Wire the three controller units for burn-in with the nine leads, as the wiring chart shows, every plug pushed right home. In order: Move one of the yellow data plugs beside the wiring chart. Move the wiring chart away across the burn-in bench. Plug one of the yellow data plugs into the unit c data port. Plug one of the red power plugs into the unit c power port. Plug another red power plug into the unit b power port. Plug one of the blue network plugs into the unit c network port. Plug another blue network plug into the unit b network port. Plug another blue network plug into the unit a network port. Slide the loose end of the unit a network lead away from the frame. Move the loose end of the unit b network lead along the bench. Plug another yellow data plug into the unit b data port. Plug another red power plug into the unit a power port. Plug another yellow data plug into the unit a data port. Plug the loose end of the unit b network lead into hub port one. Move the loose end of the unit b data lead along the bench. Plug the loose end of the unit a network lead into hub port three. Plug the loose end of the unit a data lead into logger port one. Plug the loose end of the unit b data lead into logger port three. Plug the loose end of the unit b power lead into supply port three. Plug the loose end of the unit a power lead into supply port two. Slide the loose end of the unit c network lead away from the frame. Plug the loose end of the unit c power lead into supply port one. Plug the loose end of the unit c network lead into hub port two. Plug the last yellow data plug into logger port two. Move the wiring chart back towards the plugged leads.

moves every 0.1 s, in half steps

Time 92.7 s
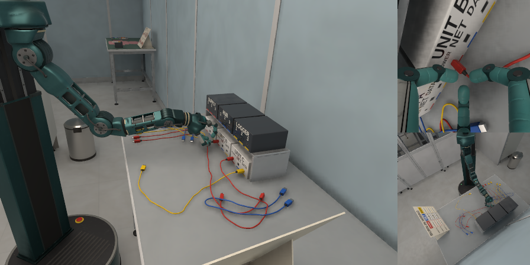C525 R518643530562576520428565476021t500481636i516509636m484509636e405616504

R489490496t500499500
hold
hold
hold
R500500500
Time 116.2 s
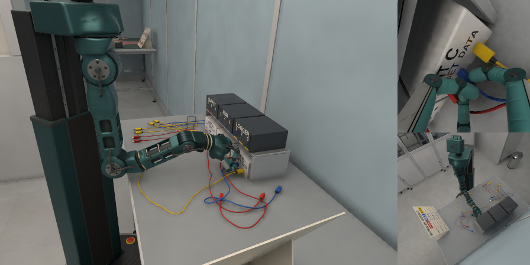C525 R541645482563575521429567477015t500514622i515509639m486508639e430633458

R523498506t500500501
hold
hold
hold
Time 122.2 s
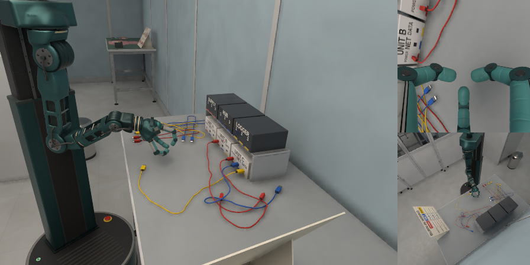C525 R475637497567574509427568491026t500478636i518511636m482511637e363632497

B500500558
B500500563
R498500501 B500500569
B500500573
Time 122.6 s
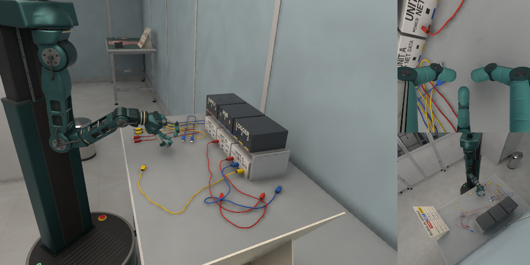C525 R475637519564574521430568478026t500478636i518511636m482511637e365632498

B500500578
B500500581
R501500502 B500500584
B500500586
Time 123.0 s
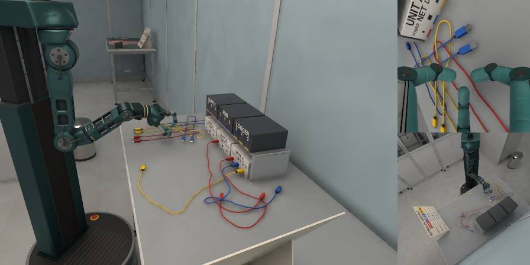C525 R470637546558574535437568462026t500478636i518511636m482511637e367632501

B500501587
B500501587
B499501587
B499501587
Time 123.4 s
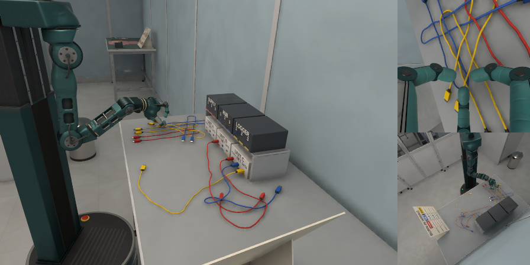C525 R457637573547574548448568448026t500478636i518511636m482511637e369633503

B500501585
B500501582
B500501578
B500501575
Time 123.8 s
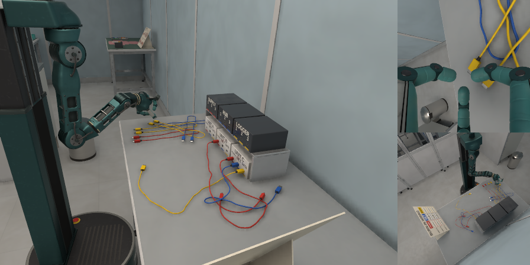C525 R439637595534574558462568437026t500478636i518511636m482511637e370633506

B500501570
B500501565
R500500498 B500501559
B499501553
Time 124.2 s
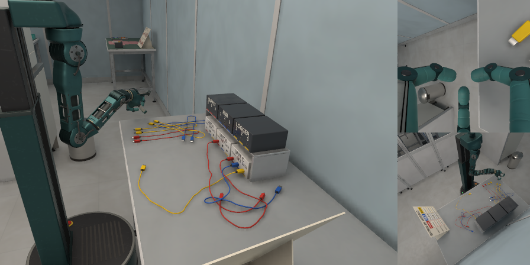C525 R421637609523574564475568431026t500478636i518511636m482511637e371633509

B499501546
B499501540
B500501532
B500501524
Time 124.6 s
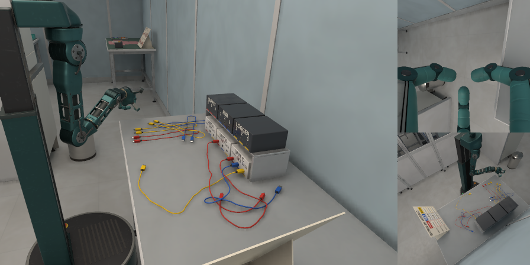C525 R409637616515574566483568428026t500478636i518511636m482511637e370632510

B500501515
R503500499 B499501507
hold
hold
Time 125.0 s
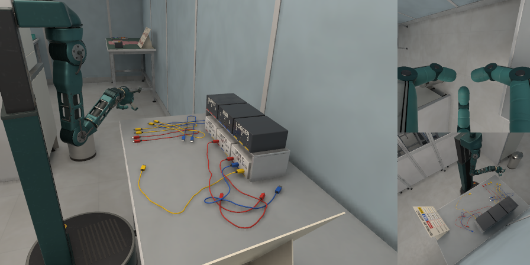C525 R406637617513574566485568428026t500478636i518511636m482511637e370632511

hold
hold
R544494484481514502500 B500500500
R584488467464528504500
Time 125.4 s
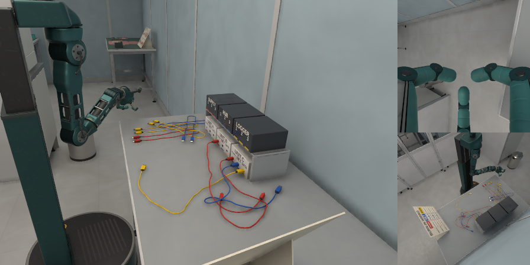C525 R409637616515577562483564425026t500478636i518511636m482511637e371633513

R601480448455536504500
R592480435453538503500
R584476424452538502500
R579474417452536502500
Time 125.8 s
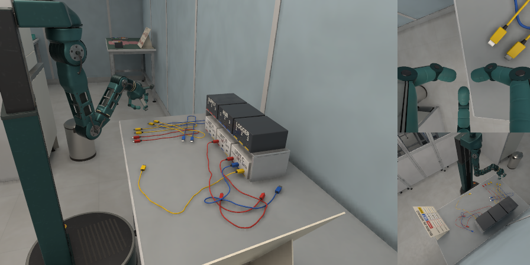C525 R428634602525592530461538416026t500478637i518511636m482511637e381632529

R579476412452536502500
R580482409454536501500
R583490408455536504500
R587496410457536505500
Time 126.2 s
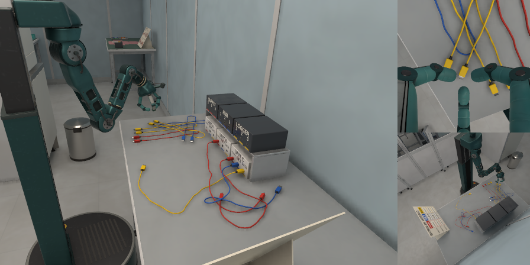C525 R445630583526596494440511421026t500478637i518511636m482511637e393628541

R589502413460536504500
R593510415461536505500
R597518419465534507500
R603524427470534507500
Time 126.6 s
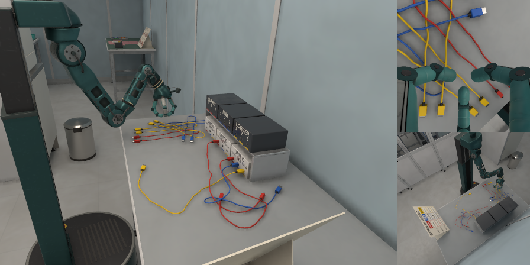C525 R464632565515592463422489439026t500478637i518511636m482511637e405623545

R605530430472532506500
R607534436476530508500
R609540441480530508500
R603540447483528507500
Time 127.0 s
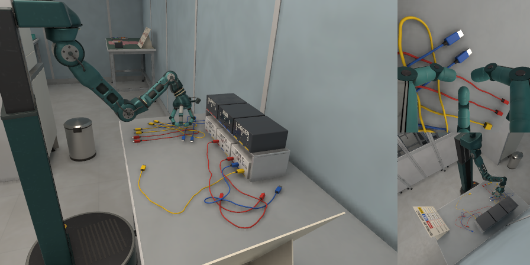C525 R485639551499584446411474462026t500478637i518511636m482511637e420615546

R565526466489516503500
R525510486
hold
hold
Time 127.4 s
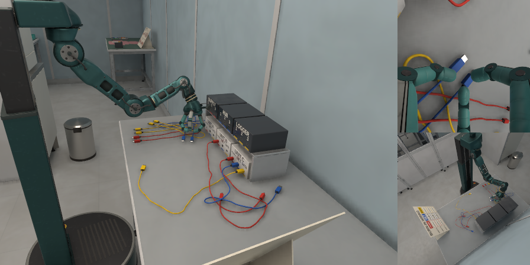C525 R494642546493581442409471470026t500478637i518511636m482511637e426610546

hold
hold
R502502501
R502500501
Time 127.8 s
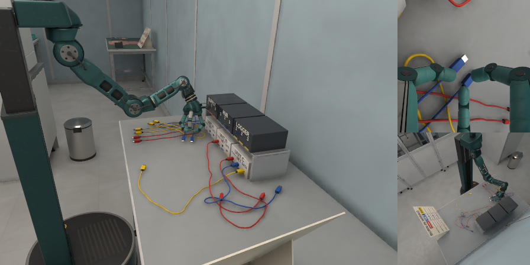C525 R494642547493581442409471469026t500478637i518511636m482511637e426611546

R501500503
hold
hold
hold
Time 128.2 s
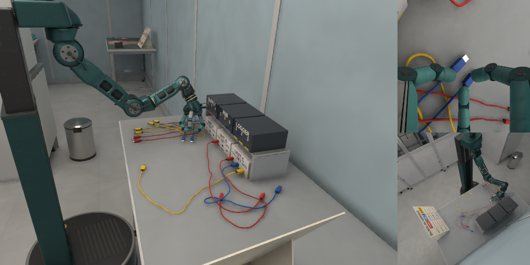C525 R494642547493581442409471469026t500478637i518511636m482511637e426610546

R506508488500492500500
R511518479500486500500
R509522478500488500500
R506520485500494500500
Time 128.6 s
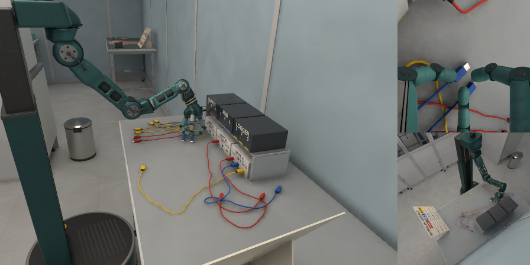C525 R496645543498581442412471463026t500478637i518511636m482511637e425612544

R505520491
R500520496
R499516497
R498514499
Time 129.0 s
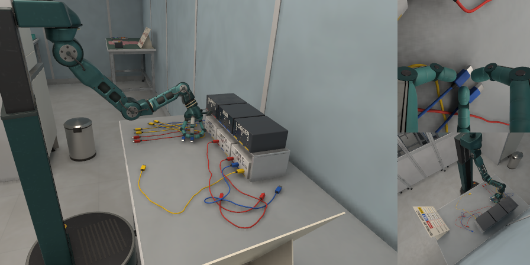C525 R496648543498582442412471463025t500478637i518511636m483510635e424613543

hold
R497510496
R497508496m497502502
hold
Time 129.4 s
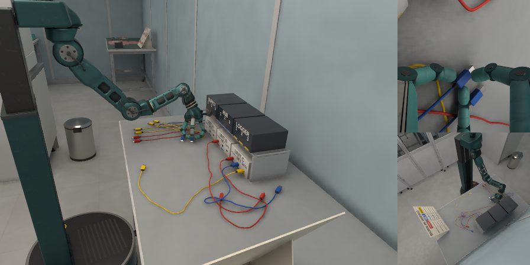C525 R496649543498582442412471463025t500478636i518511636m482510636e424613543

hold
Rt500501500m498501501
hold
hold
Rm500500501
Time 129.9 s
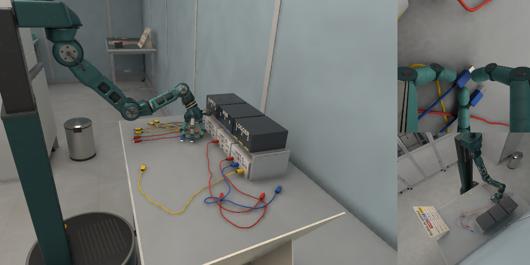C525 R496649543499582442412472462026t500479636i518511636m481511637e424614542

Rt500505500i496498500m505497500
Rm505497499
Rt500505500i496498500m506497499
Rt500504500i496498500m505497499
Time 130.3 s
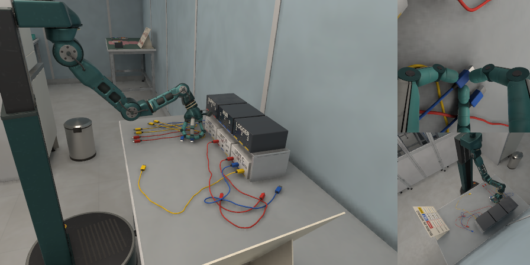C525 R496650543498582442412472462018t500482637i515509636m485509637e424614542

Rt500499500i496498500m501500500
Ri496498500
Ri496497500
Ri496497500
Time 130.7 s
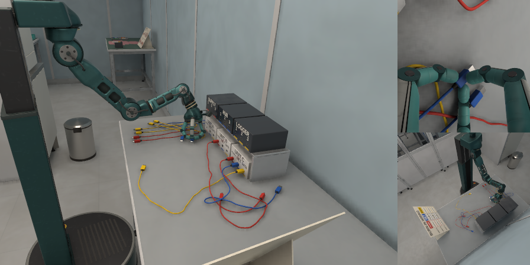C525 R496650543498581442412471463015t500482636i511506637m486508637e424614542

Ri496497500
Rt500501500i499500499m502499499
Rt500504498i496498496m506497496
hold
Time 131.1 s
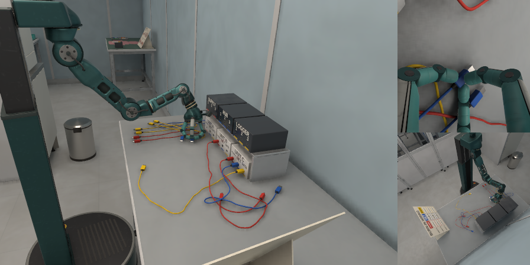C525 R496650542498581442412471463012t500482637i508505636m486508637e424614542

Ri496498497m506497496
Rt500505498m506496496
Rt500506497i498499499m507496495
Ri497498499m508495495
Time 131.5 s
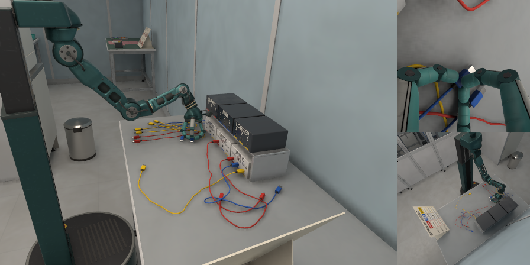C525 R496650543498581442412471463009t500482637i505503633m486508637e424614542

Rt500507496i497498498m509495494
hold
Rt500508495i496498498m511494493
hold
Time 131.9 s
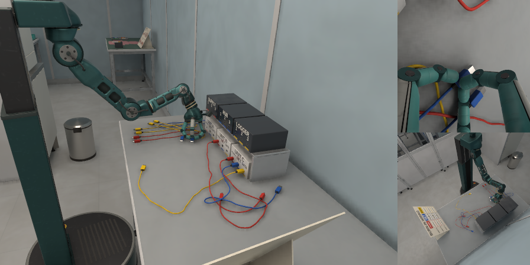C525 R496650543498581442412471463007t500482637i502501631m486508637e424614542

Rt500510494i496498498m512493491
hold
R500500500t500511494i496498498m514492490
R498482499500498500500t500512493i496498498m515492489
R496458495498494499500
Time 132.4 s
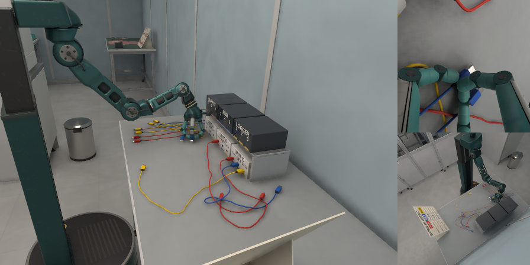C525 R496647542498581442412471462007t500483637i498499629m486508638e424614542

R488448485496480491500i498499500m514492490
R479452471496462482500t500511493i500500501
R473462464493450478500t500512492i499500500m515491488
R474466462490446479500t500513491i498499499m517490487
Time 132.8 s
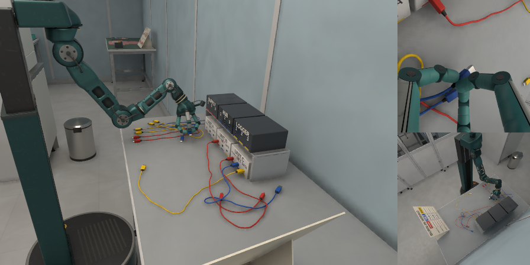C525 R492638537525578442423480439008t500483638i497498628m486508638e414621537

R480472465487444482500i498499498m518490486
R486478466487444486500
R492482467486446488500
R496486469484446492500
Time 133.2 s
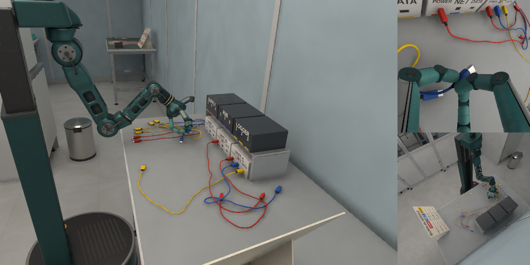C525 R491633530554569452451480415009t500483638i495497627m486508638e401628528

R502492470485444494500t500511492i502501502m514492489
R508496471483442498500t500508495i506503506m510494493
R516500472484444501500
R526506475484444505500i503502503m511494492
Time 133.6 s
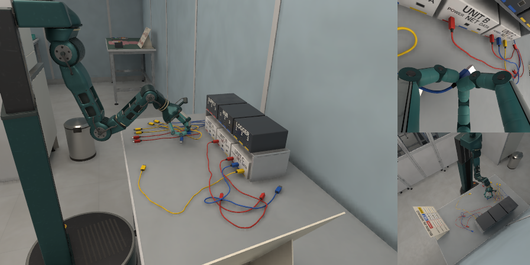C525 R493632525571564470488470406006t500483638i499499630m486508638e397630522

R535512475487444509500t500510494i500500499m513493491
R543516477487444512500t500511493i497498497m514492490
R552522477490444515500t500512492i496497496m515491488
R561528477490444520500t500513491m517490486
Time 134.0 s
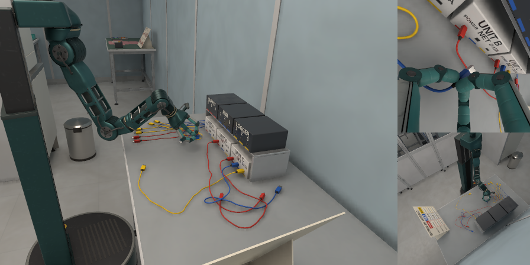C525 R503636521573569494528462412008t500483638i496498628m486508638e408626516

R569532479494448521500m518490486
R572534483495452522500i499499500
R570532486498458521500
R568528490500466518500
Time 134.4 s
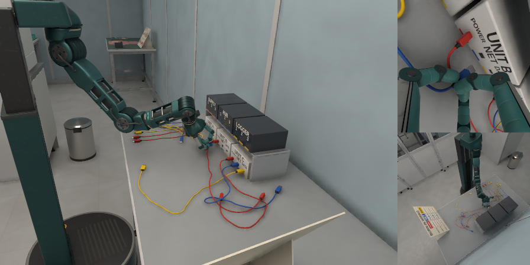C525 R517644518560579515561467428009t500483638i495497627m486508638e429613509

R550520494502478514500
R523510498501490507500
hold
Rt500512492i502501502m516491488
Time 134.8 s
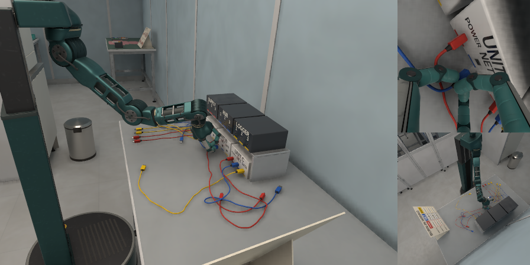C525 R522645518555581519567470432009t500483638i495497627m486508638e438603507

Rt500508494i505503504m512494491
Rt500507495i507504505m510495493
Ri505503504
R498500499t500508495i502501502m511494492
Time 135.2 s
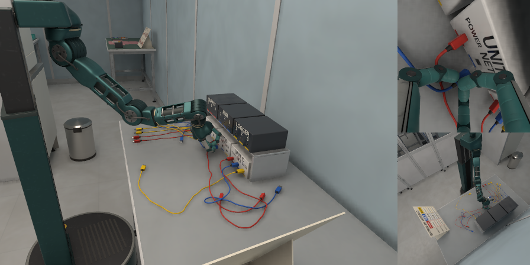C525 R522646518555581519567470432005t500483638i500500631m486508638e438604507

Rt500509494i497498498m513493491
R498500499t500510493i496498496m514493490
Rm514493490
Ri499499498m514493490
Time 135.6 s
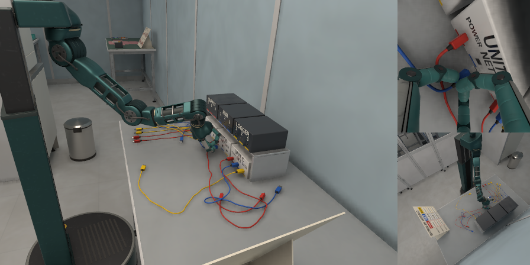C525 R522646518555581519567470432008t500483638i497498628m486508638e438604507

R502500501t500507495i504502504m510495493
R505498503500496500500m510495493
R511498505499492497500m510495493
R512498506t500508495i501500501m511495493
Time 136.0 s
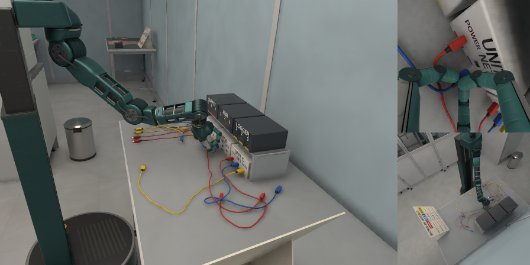C525 R523646519556580521569469434005t500483638i500500631m486508638e439602507

R512498506498496499500t500509494i498499499m512494491
R509498505t500510493i497498497m514493490
R508500502500498500500m514493490
R508500502i498499498m514493490
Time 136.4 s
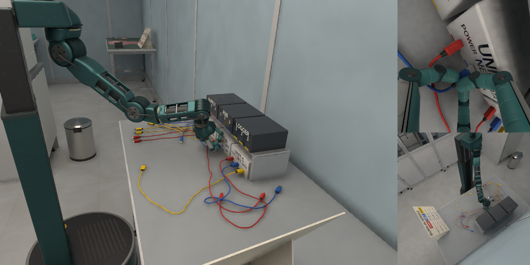C525 R525645520555581521570469436007t500483638i498499629m486508638e441600508

R508498502t500508495i502501502m512495492
Rt500507495i504502504m510496493
Rt500508495i502501503m512495492
Rt500509494i499500500m513494491
Rt500510493i497498497m515493489
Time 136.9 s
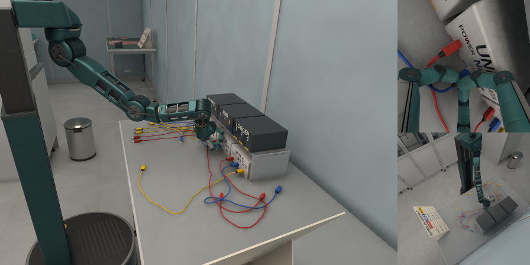C525 R526645520555581521570469435006t500483638i500500631m486508638e442599507

R504500502t500514490i493496493m519491485
R507500504501500498500t500521483i486492485m527486474
R512498504t500525478i484491482m531483465
R515496506502500496500i489494488m532483464
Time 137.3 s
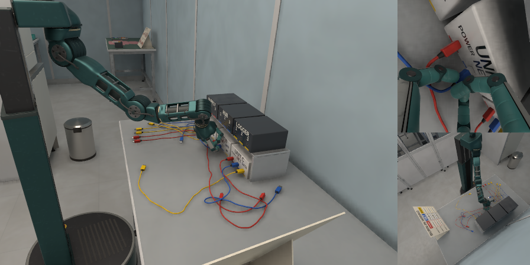C525 R526645520556580521570469435014t500483638i488493619m486508638e442598508

R517496506501500494500t500527477i495497499m533482464
R521496506503500490500i500500507m533482464
R523494507504500488500m533482464
R525496508503500490500i500500501m533482463
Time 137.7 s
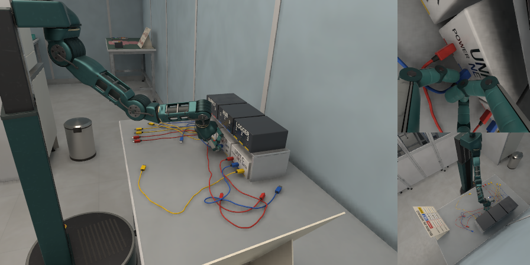C525 R528645520558578523568467435017t500484639i484490620m486508638e442598507

R523496507502500492500t500526476i499499496m533482463
R523496507
hold
Rt500527475i501500501
hold
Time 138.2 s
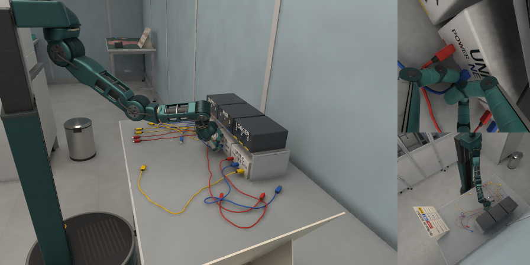C525 R528645521560577523568467434018t500484638i483490616m486508638e442599507

Rt500526477i502501504m531482466
R520496506t500523481i504503506m529484472
R518498505t500520485i507504508m525486478
R514498503t500516488i509505508m521488483
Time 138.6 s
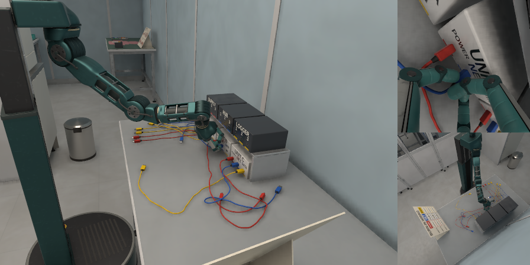C525 R528645521560577523568467434014t500484639i488493623m486508638e441599507

R512498504t500512491i510506508m516491488
R508500502t500509494i511506508m512493492
R502500501t500508495i509505507m510494494
R496500500t500507496i509505507m509495495
